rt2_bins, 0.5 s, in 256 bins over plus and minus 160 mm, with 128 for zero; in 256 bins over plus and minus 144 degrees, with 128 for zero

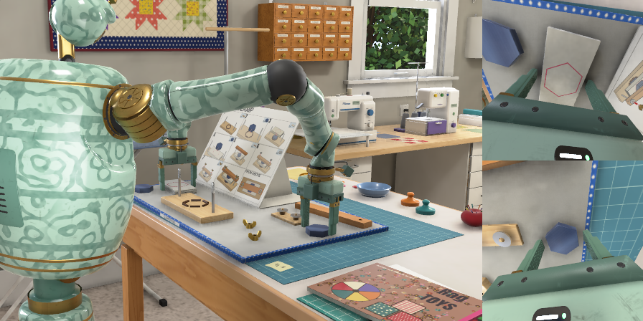R 420 -492 34, 0 1 -100, -21 -98 -1, 76. L 560 83 31, 0 0 -100, 87 -49 0, 94. Base. Camera -865 -1137 484, 81 55 -20, 57 -82 1

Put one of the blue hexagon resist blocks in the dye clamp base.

0 128 128 128 128 128 128 79 128 128 128 128 128 128 37 128 128 128
